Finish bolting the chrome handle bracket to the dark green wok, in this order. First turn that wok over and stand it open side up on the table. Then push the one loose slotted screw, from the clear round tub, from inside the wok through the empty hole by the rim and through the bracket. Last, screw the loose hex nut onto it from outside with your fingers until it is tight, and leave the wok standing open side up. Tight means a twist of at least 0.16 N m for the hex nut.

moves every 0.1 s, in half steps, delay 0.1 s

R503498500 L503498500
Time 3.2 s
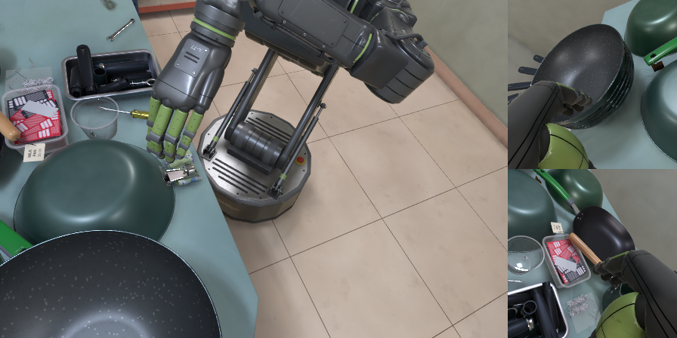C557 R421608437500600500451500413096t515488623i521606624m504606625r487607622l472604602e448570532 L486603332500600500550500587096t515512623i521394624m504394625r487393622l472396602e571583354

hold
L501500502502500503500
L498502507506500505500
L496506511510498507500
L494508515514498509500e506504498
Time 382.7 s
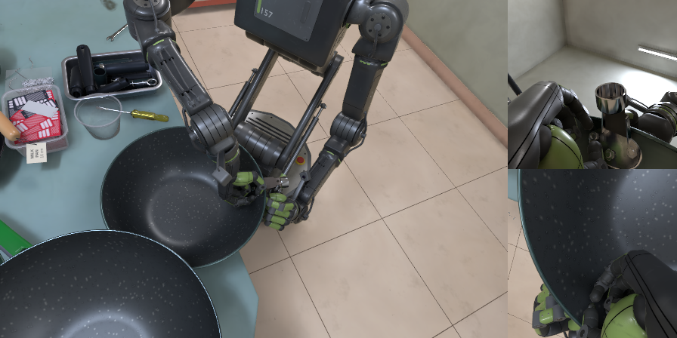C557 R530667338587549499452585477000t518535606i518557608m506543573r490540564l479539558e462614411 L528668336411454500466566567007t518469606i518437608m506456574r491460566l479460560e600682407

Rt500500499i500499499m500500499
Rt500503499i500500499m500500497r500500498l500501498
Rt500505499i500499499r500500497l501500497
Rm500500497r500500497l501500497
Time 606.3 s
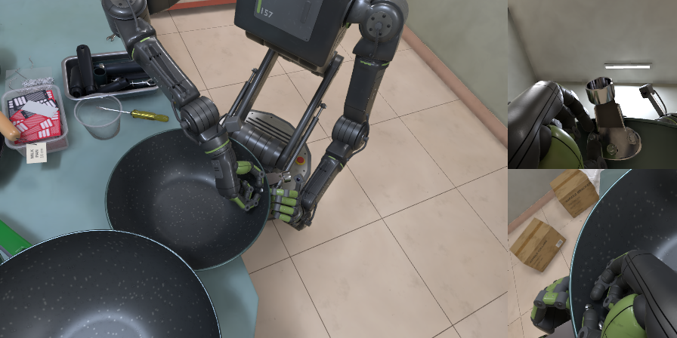C557 R531667340586551501479538410004t517533606i518561608m506543574r490540566l479539560e448621421 L530667339410457498460583538004t518467606i518440608m507456571r490460565l478461559e600681402

L501498502530516503500
L501498502530516503500m499500501
Rt501500500 L500498503530516503500
L500500503531516501500m500500501
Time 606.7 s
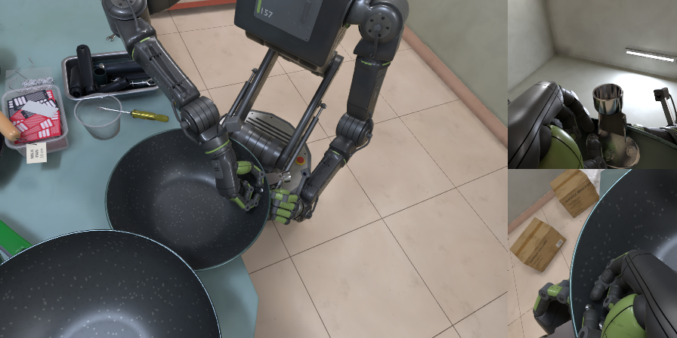C557 R531667340586551501479538410004t517533606i518561608m506543574r490540566l479539560e448621421 L530667339410456500465571561004t518467606i518440608m506456573r490460566l478461560e604682407

L500498503531516501500
L501498502530516503500
Rt500500501 L501498502530518503500
L500498503530518503500
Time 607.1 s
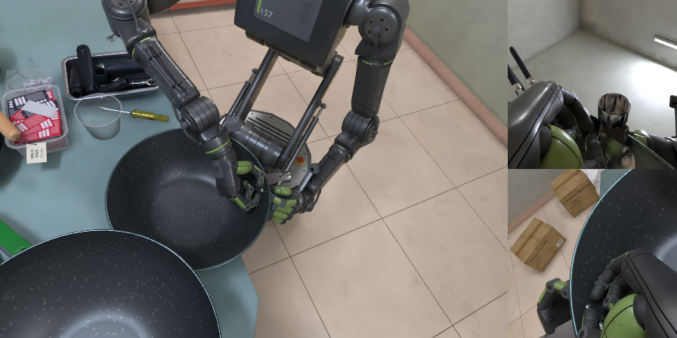C557 R531667340586551501479538410004t518533606i518561608m506543574r490540566l479539560e448621421 L530668339411455501473554580004t518467606i518440608m506456574r490460566l478461560e610681410

L500498503530516503500
L500498503530516503500
L500498503530516503500
L500498503530516503500
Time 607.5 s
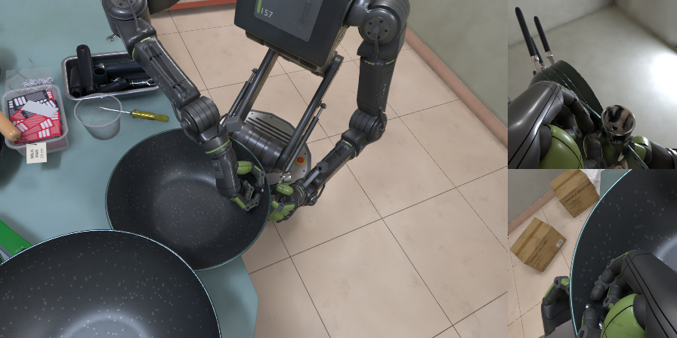C557 R532667340586551501479538410004t518533606i518561608m506543574r490540566l479539560e448621421 L530668340412453502484534593004t518467606i518440608m506456574r490460566l478461560e615680412

L500498503530516503500
L500498503521512502500
hold
hold
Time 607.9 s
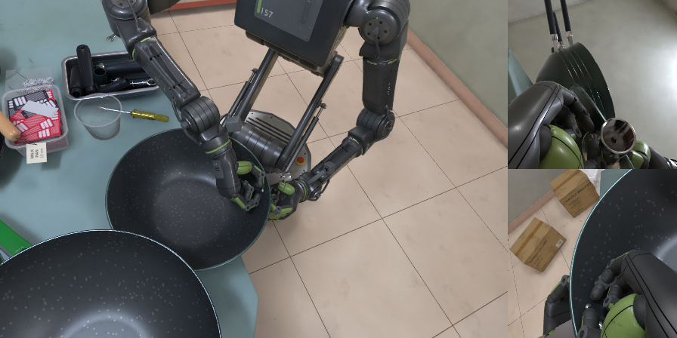C557 R532667340586551501479538410004t518533607i518561608m506543574r490540566l479539560e448621421 L531668340413451502493516599003t518467606i518440608m506456574r490460566l478461560e621679413

Rt499499500
hold
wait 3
Li500500501
hold
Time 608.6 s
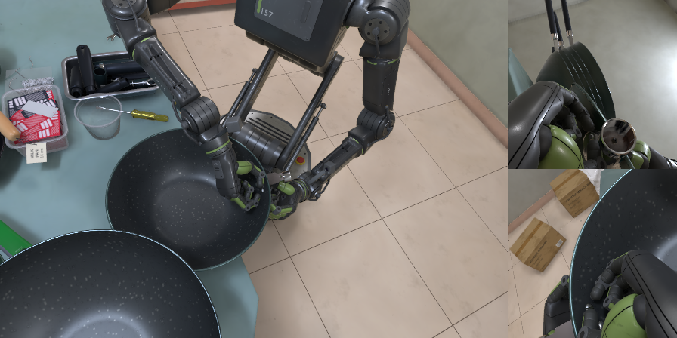C557 R532667340586551501479538410004t517533606i518561608m506543574r490540566l479539560e448621421 L531668340413451502493516598003t518467606i518440607m506456574r490460566l478461560e621679413

hold
hold
Li500499500
hold
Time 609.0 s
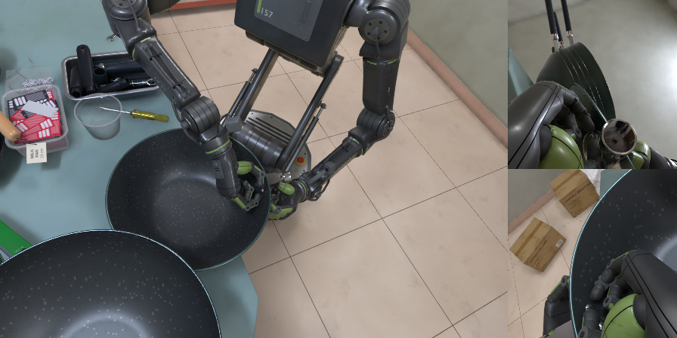C557 R532667340586551501479538410004t517533606i518561608m506543574r490540566l479539560e448621421 L531668340413451502493516598003t518467606i518440608m506456574r490460566l478461560e621679413

hold
hold
hold
Rt501500500
hold
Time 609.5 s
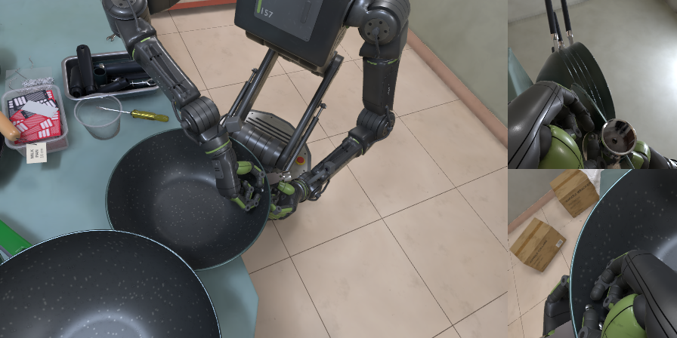C557 R532667340586551501479538410004t517533606i518561608m506543574r490540566l479539560e448621421 L531668340413451502493516598004t518467606i518440608m506456574r490460566l478461560e621679413

hold
Li499499500
R501498502t500505500i500495500 Lt500495500i500505500
L498496501
Rt500499500i501495500
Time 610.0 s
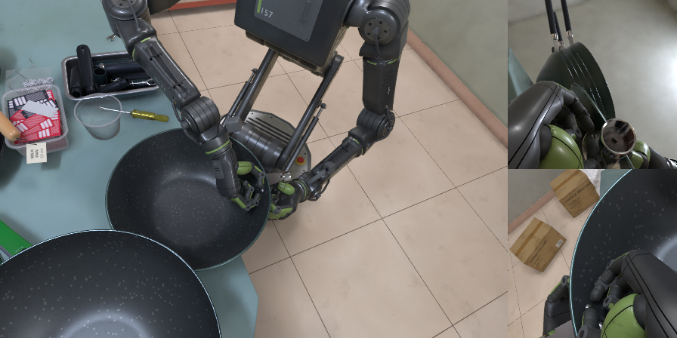C557 R532667340586551501479538410002t518534607i518558608m506543574r490540566l479539560e448621421 L531668340413451502493516598000t518464606i518442608m506456574r490460566l478461560e621679413

Rt500498500i501495500 Lt500500499i500503499
Rt500499499i500499499 Lt501490493i502511493m500500498r500500498l500500498
Rt500503498i500498498m500500498r500500498l500500498 Lt503482487i504518487m500500497r500500497l501500497
Rm500500497r500500497l500500497 Lt503478484i505520485m500500497r500500497
Rt500503499i500497499m500500497 Lm500500497r500500497l501499497
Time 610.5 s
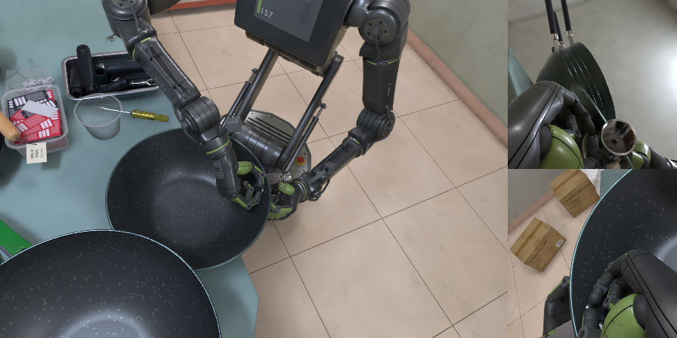C557 R532667340586551501479538410000t518534606i519555607m507543573r490540565l479539558e448621421 L530668340413451502493516599000t518464606i519443607m507456572r490460563l479461557e621679413

Rm500500497r500500497l501500497 Lt503477484i505521485m500500497r500500497
Rm500500497r500500497 Lm500500497r500500497l500500498
Rm500500497l500501498 Lm500500497r500500497l500500498
hold
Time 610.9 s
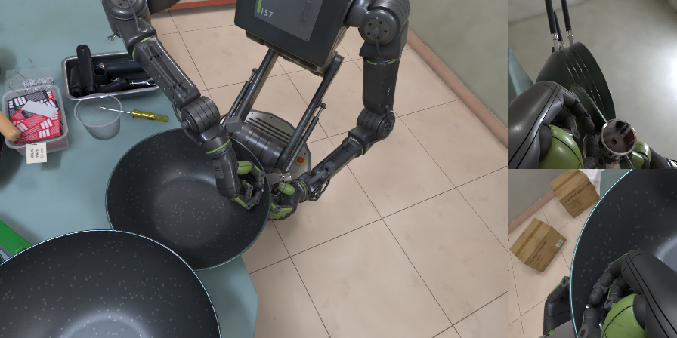C557 R532667340586551501479538410000t518534606i519555608m507543569r490540561l479539555e448621421 L531668340413451502493516599000t518464607i518443608m507456568r490460560l479460555e621679413

Rm500501498r499501498l500501499 Li505522484m500500497r500499498l500499498
hold
Lt503477483m500500497r500499498l500499498
hold
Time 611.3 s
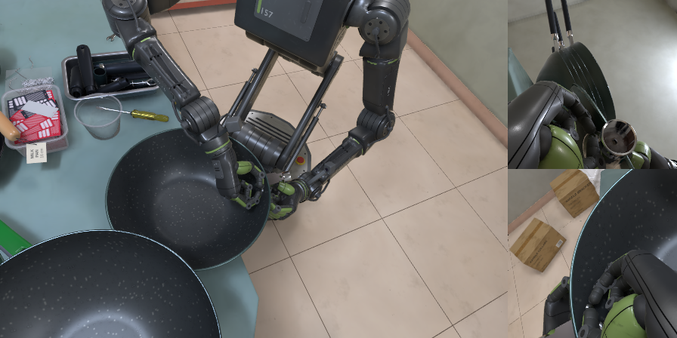C557 R532667340586551501479538410001t518534606i519555608m507544567r490541559l479540554e448621421 L531668340413451502493516599000t518464607i519443608m507456565r490459558l478459552e621679413

L498496504494496499500
L498496504482490499500m500499499r499499499l500499499
L497496502470486497500
L498496501468484497500
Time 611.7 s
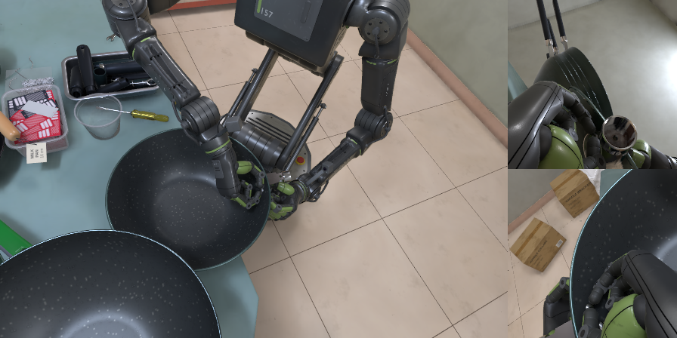C557 R532667340586551501479538410001t517534606i519555608m507544566r490541559l479540554e448621421 L531668340412452502489524596000t518464607i519443608m507455563r490458556l478458551e619679413

L498496501469484496500
L498496501470484497500
L498496501469484499500
L498496501468482497500
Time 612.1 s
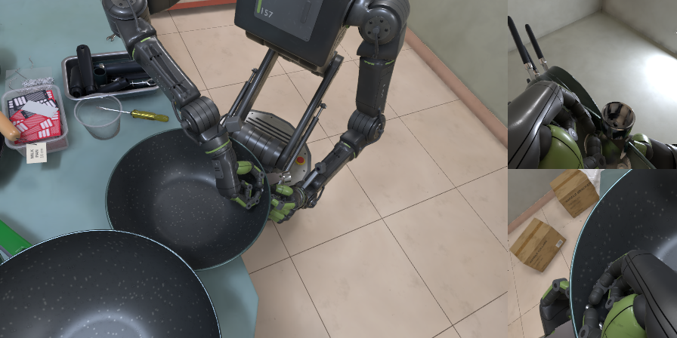C557 R532667340586551501479538410001t517534606i519555608m507544566r490541559l479540554e448621421 L531668340411454503479546586000t518464607i518443608m507455563r490458556l478458551e614681411

L497496502473486498500
hold
hold
hold
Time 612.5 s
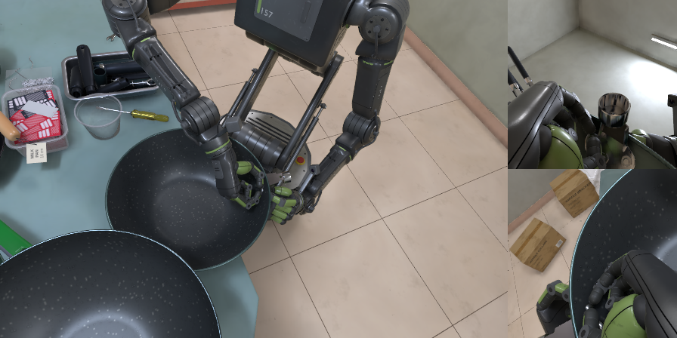C557 R531667340586551501479538410001t517534606i519555608m507544566r490541559l479540554e448621421 L531668340411455502473558577000t518464607i519443608m507455563r490458556l478458551e610681409

hold
hold
hold
hold
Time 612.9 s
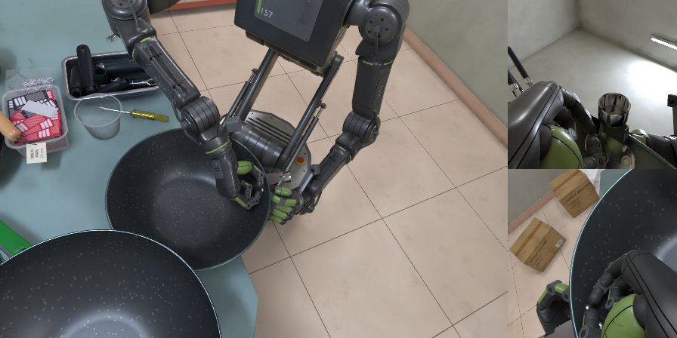C557 R531667340586551501479538410001t517534606i519555608m507544566r490541559l479540554e448621421 L530668340411455502473558577000t518464607i519443608m507455563r490458556l478458551e610681409

hold
hold
R504500502
L497496502
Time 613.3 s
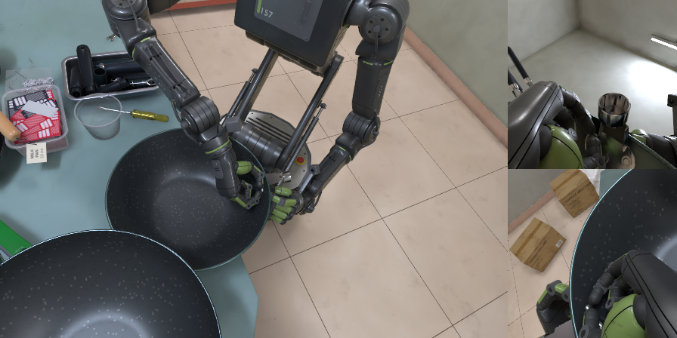C557 R531667340586551501479538410001t517534606i519555608m507544566r490541559l479540554e448621421 L530668340411455502473558577000t518464607i519443608m507455563r490458556l478458551e610681409

R507500502 L494494502
R507502502
hold
hold
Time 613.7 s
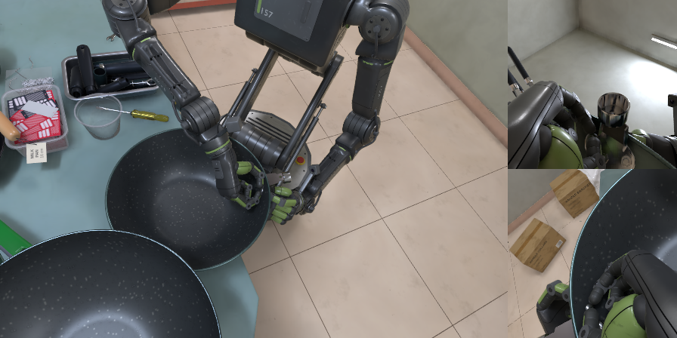C557 R532667339586551501478538410001t517534606i519555608m507544566r490541559l479540554e448621421 L530668339410455502473558577000t518464607i519443608m507455563r490458556l478458551e610681409

hold
hold
hold
Rt502505497i501496498r500501499
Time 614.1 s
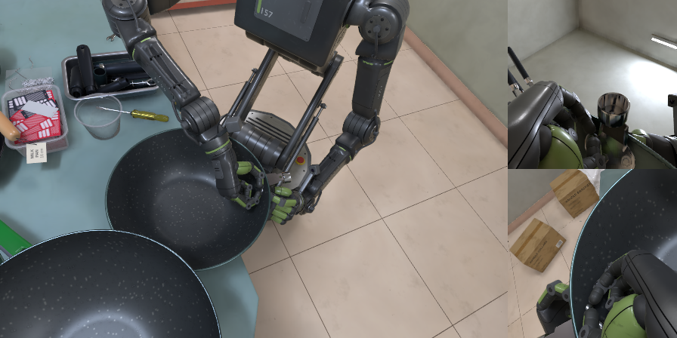C557 R532667339586551501478538410001t517534606i519555608m507544566r490541559l479540554e448621421 L530668339410455502473558577000t518464607i519443608m507455563r490458556l478458551e610681409

Rt502508496i501494497m500500498l500501499
Rr500501498l500501498
Ri501493497m500500497r500501498
Rr500501498l500501498
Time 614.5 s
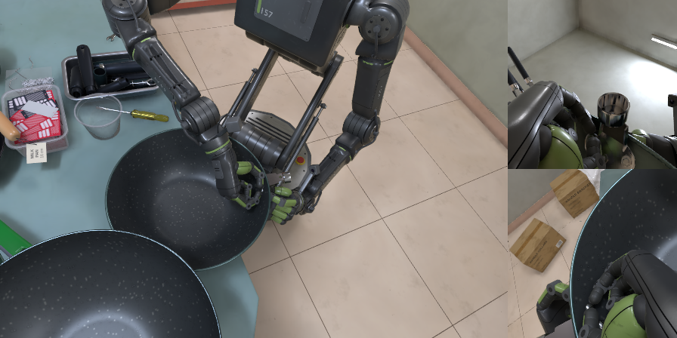C557 R532667339586551501479538410000t517534606i519555607m507544565r490542558l478541552e448621421 L530668339410455502473558577000t518464607i519443608m507455563r490458556l478458551e610681409

hold
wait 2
L492494503489494498500
L494494502479488498500
L495494504474486499500
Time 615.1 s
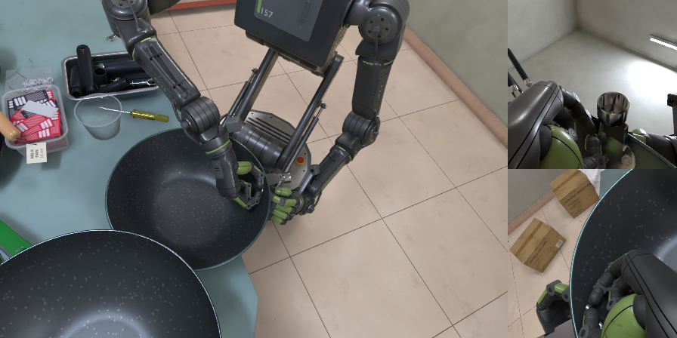C557 R532667339586551501478538410000t517534606i519555608m507544563r490543556l478542551e448621421 L530668339410456502472561574000t518464607i519443608m507455563r490458556l478458551e609681409

L495494504474484499500
L495492504473484498500
L495492504474486499500
L494494502480490500500
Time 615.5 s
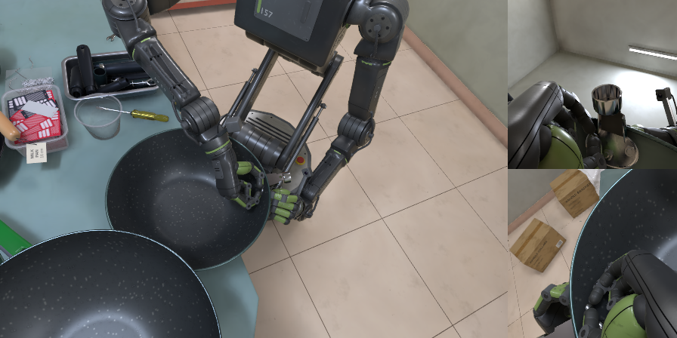C557 R532667339586551501479538410000t517534606i519555608m507544563r490543556l478542551e448621421 L531668339410457500465573558000t518464607i518443608m507455563r490458556l478458551e605681406

L494494502487494500500
L495492504489496498500
L495494504490496500500
L495494504490494500500
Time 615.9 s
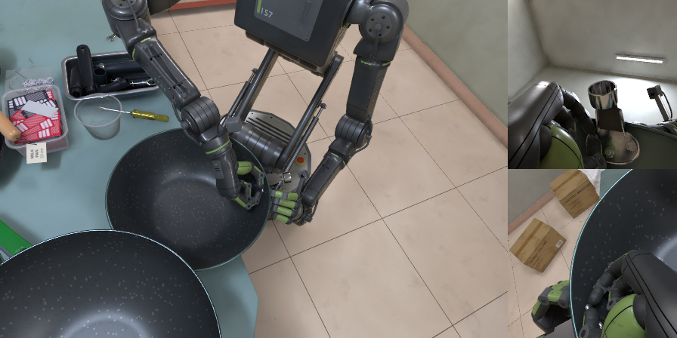C557 R532667339586551501479538410000t517534606i519555608m507544563r490543556l478542551e448621421 L531667339409458499463580548000t518464607i518443608m507455563r490458556l478458551e603681404

L494494502490494500500
L494494502490496500500
L494494502492496499500
L495492504492494499500
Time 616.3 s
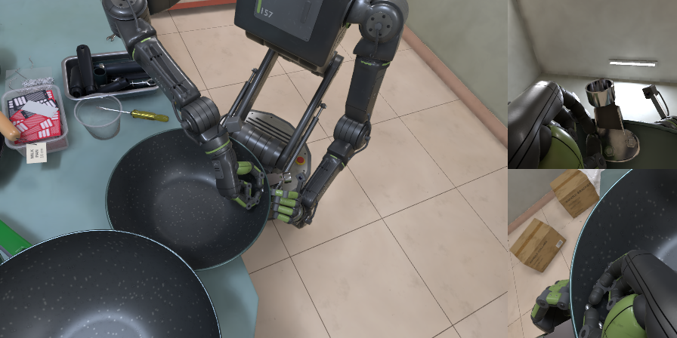C557 R532667339586551501479538410000t517534606i519555608m507544563r490543556l478542551e448621421 L531667339409457499461582541000t518464607i519443608m507455563r490458556l478458551e602681403

L495494504490494500500
L495494504490496500500
L494494502492496499500
hold
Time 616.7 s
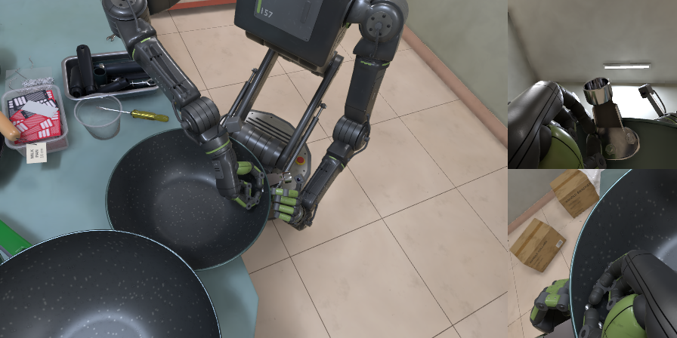C557 R532667340586551501479538410000t517534606i519555608m507544563r490543556l478542551e448621421 L531667339409458498460585534000t518464607i518443608m507455563r490458556l478458551e601681402

hold
R505500504t502506497i501495498 L495494504498500501500t502481487i503517489r500499500
R504498502t501502499i500498499 L497494502t501493496i501506497
R501498502t500499500i500501500 L498496504t500501500i500499500r500501500
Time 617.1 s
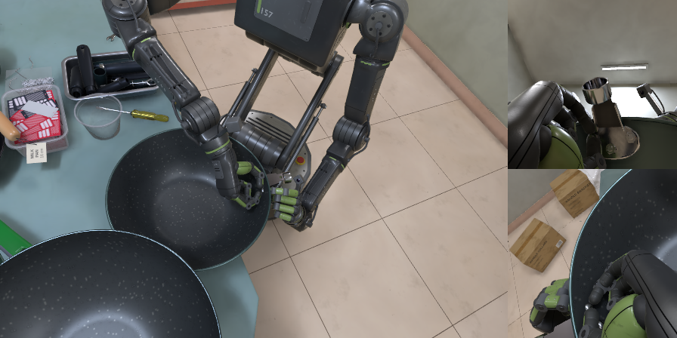C557 R532667340586551501479538410000t517534606i519555608m507544563r490543556l478542551e448621421 L531667339409458498460586532000t518464607i519443608m507455563r490458556l478458551e601680401

Rt500497500i500503500 Lt500503500i499497500r500501500
Lt500504500
L500498500502500499500t500503500
L500498500513506500500i500498500
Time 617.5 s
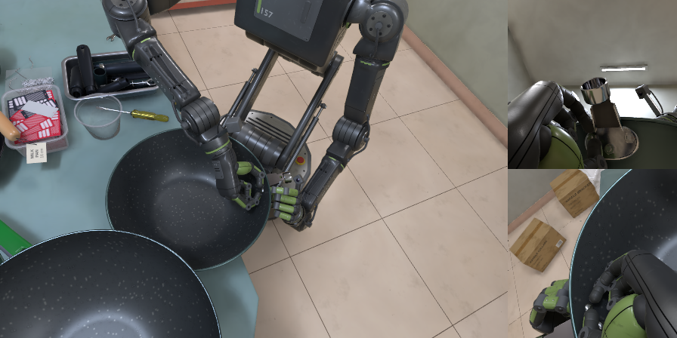C557 R532667339586551501479538410003t517533606i519557608m507544563r490543556l478542551e448621421 L530667340409458498459586531003t518466607i518442608m507455563r490459556l478458551e600680402

L501498502525514504500
Rt500498501 L501498502530518503500i500498501
L501498502531518501500m500501502r500500501l500501501
L500500503531516501500m500501504r500500503
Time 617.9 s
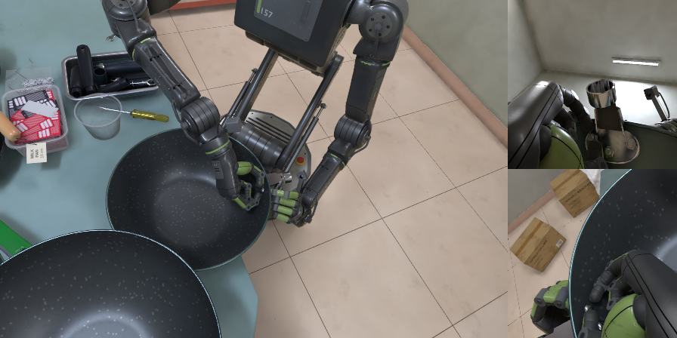C557 R532667339586551501479538410004t517532606i519558608m507544563r490543556l478542551e448622421 L531667340410457500462579548005t518467607i518440608m507455563r490459556l478458551e603681404

Rt500498500 L498500501530516503500r500501502
L498498501530516503500r500500502l501500501
L498498501531516504500i499500500r500500501l501500501
L500498503532516503500l500500501e518502521
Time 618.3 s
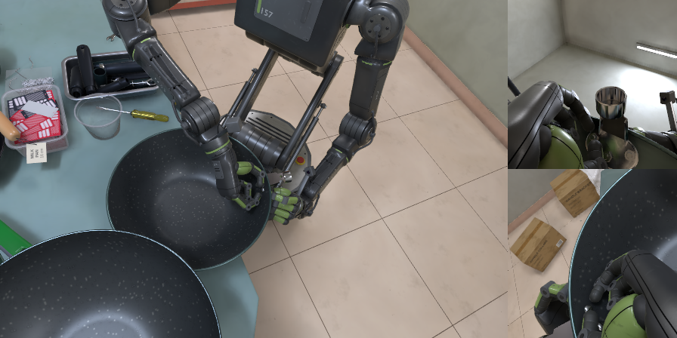C557 R532667339586551501479538410005t517531606i519558608m507544563r490543556l478542551e448622421 L531667339411455501468565569005t518467607i518440608m507456566r490459558l478459552e608681408

L500498503531516501500l500500501
L500498503530516503500
Rt500499501 L497498502530518503500
L498498501530518503500
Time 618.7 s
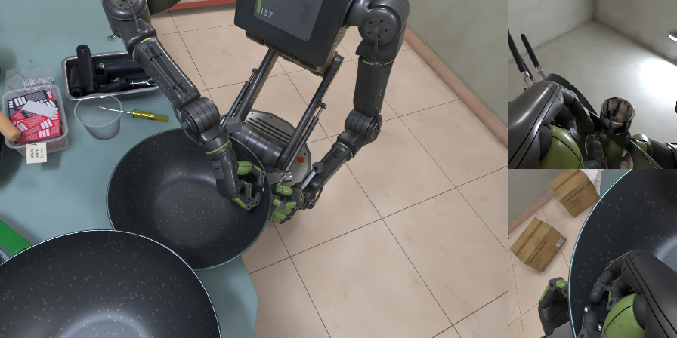C557 R532667340586551501479538410005t517531606i519558608m507544563r490543556l478542551e448622421 L531668340412453501477545586005t518467606i518440608m507456566r490459559l478459553e613681412

L500498503530516503500
L498498504530516503500
L498498504528516501500
L497498502517510500500i500499501
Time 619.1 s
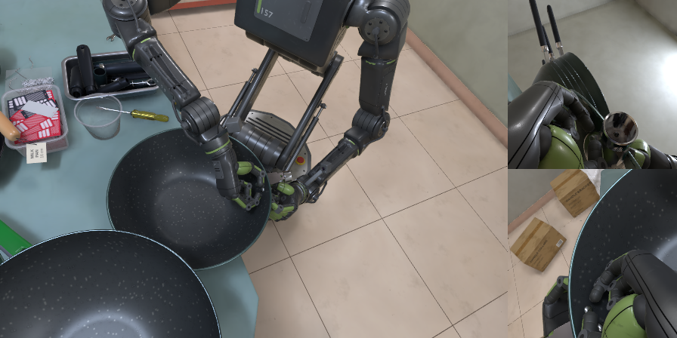C557 R532667340586551501479538410006t516531607i519558608m507544563r490543556l478542551e448622421 L531668340413451502489523597004t518467607i518440607m507456566r490459559l478459553e619680413

hold
Li499499502
hold
Rt501504500i500499500m499499511r500498510l501497509 Lt499495500i500504501m500500508r500501507l501502506
Rt501505500 L500496503i501505500
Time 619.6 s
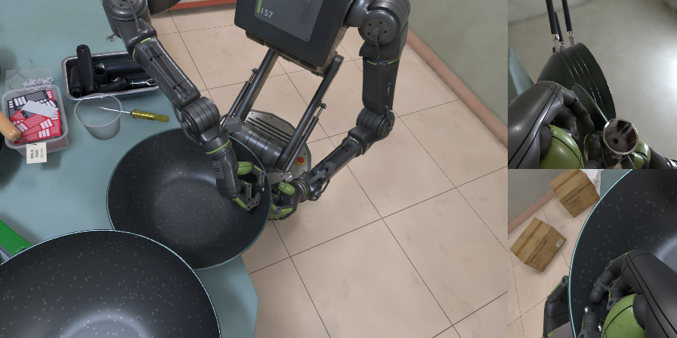C557 R532667340586551501479538410006t516530607i519558608m507544563r490543556l478542551e448622421 L531668340413451501493516599004t518467607i518440608m507456566r490459559l478459553e621679413

R501498504t501503500m500500509 L500494503t500496500i501505500
R501498504t501504497i501495497m500501502r500500501l500500501 L498494504t500502500i500501500l500500502
Rt502510494i502489494m500500497r500500497l500500498 Lt501493495i501509495m500500499r500500499l500500499
Rt502516490i503485490l501500497 Lt502484489i503516489m500500497r500500497l500500498
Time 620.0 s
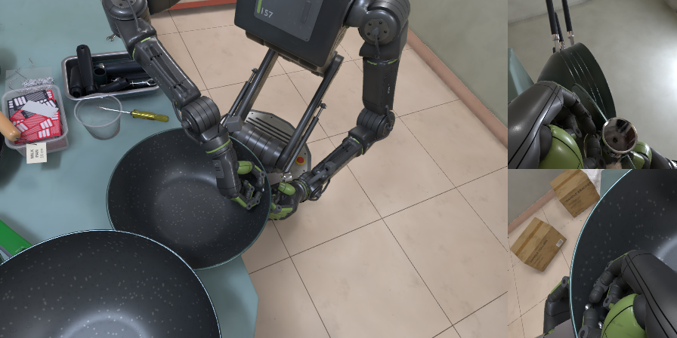C557 R532667340586551501479538410001t517534606i519556607m506543574r490541566l479539560e448621421 L531668340413451501493516599000t517465607i519444608m507456574r490460566l479461559e621679413

Rt502513493i502491495m500500497r500500497 Lt503483489i504517488l501500497
Rt500500502i498508505m500500502r500500502l500500502 Lt503481488i504519487m500500497r500500497
Rr500500502l500500502 Li504519487m500500497r500500497l501499498
Rt500498503r500500502 Lt503480487i504520486m500500497r500500497l500499498
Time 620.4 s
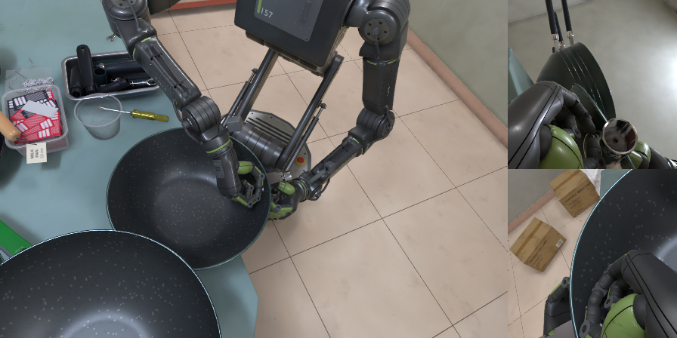C557 R532667340586551501479538410000t518539604i520550604m506543571r490540563l479539557e448621421 L531668340413451502493516599000t517464607i519444608m507456571r490460563l479461557e621679413

Rm500500502r500500502l500500501 Lt503479486m500500497r500500497l500500498
Rt500498503r500500501 Li504520485m500500497r500500497l500500498
Lt503478485i504521485m500500497r500499498l500499498
Rt499497503
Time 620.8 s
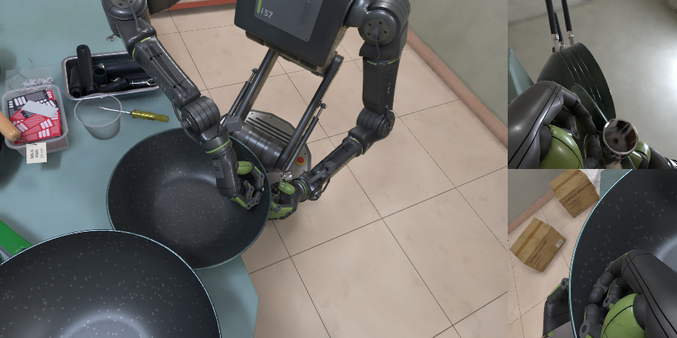C557 R532667340586551501479538410000t518538605i518556608m506543574r490540566l479539559e448621421 L531668340413451502493516599000t517464607i519444608m507456567r490460559l479460554e621679413

Lt504477484i505522484m500500497r500499498l500499499
hold
Rt499497502
Rt500496502 L496494501t504476483i506522483m500499499r499499499l500499499
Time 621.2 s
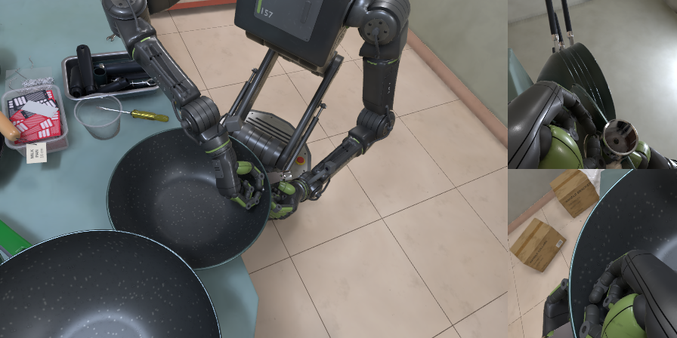C557 R532666340586551501479538410000t517538606i518557608m506543574r490540566l478539560e448621421 L531668340413451502493516598000t517465607i519444609m507456564r490459557l478459552e621679413

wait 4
Rt499497503
hold
hold
R504500505
R505500506
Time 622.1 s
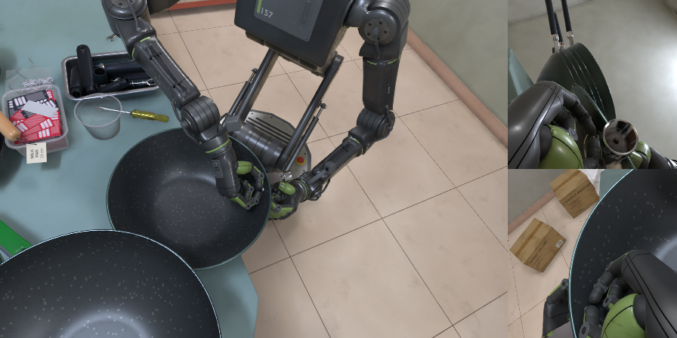C557 R531666340586551501479538410000t517537607i518557608m506543574r490540566l478539560e448621421 L531668340413451502493516598000t517465607i519444609m507455563r490458556l478458551e621679413

R506500508
Rt500496502 L494492502
hold
hold
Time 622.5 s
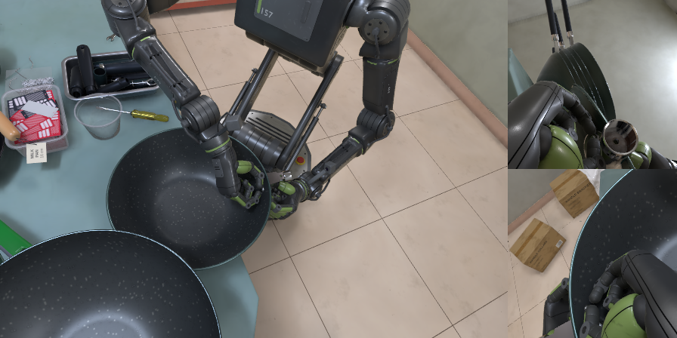C557 R531666340586551501478538410000t517537606i518557608m506543574r490540566l478539560e448621421 L531668340413451502493516598000t517465607i519444609m507455563r490458556l478458551e621679413

hold
Rt500495503
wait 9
R500498503
hold
Rt500496503
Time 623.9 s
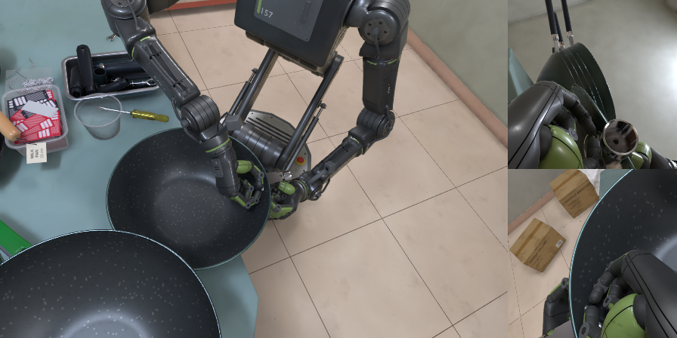C557 R531666340586551501478538410000t517536607i518557608m506543574r490540566l478539560e448621422 L531668340413451502493516598000t517465607i519444609m507455563r490458556l478458551e621679413

hold
R500498503
Rt500498502
hold
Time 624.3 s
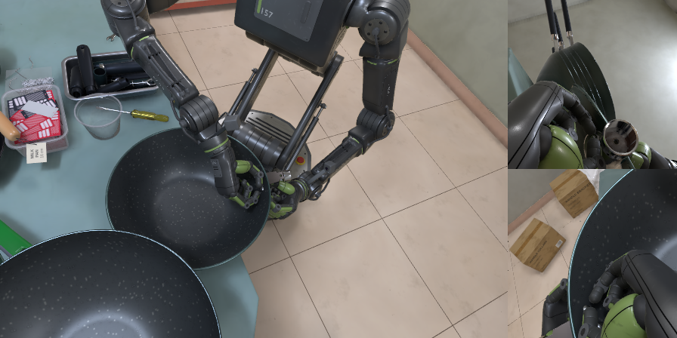C557 R531666340586551501479538410000t518535608i518557608m506543574r490540566l478539560e447621422 L531668340413451502493516598000t517465607i519444609m507455563r490458556l478458551e621679413

Rt500499501
Rt500497501i500503500
R505500504
R510502507t500496500
R512504509
hold
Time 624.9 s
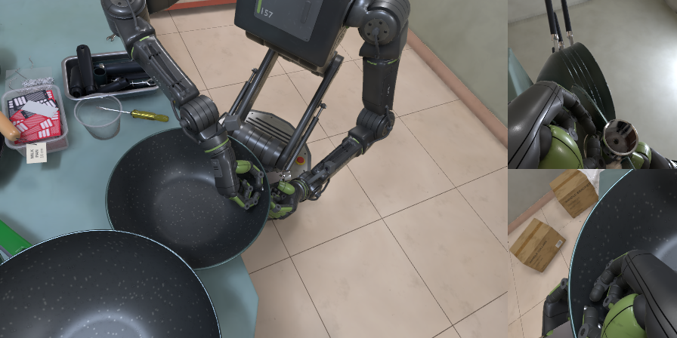C557 R531666340586551501478538410001t518535606i519559608m506543574r490540566l478539560e448621422 L531668340413451502493516598000t517465607i519444609m507455563r490458556l478458551e621679413

hold
hold
hold
hold
hold
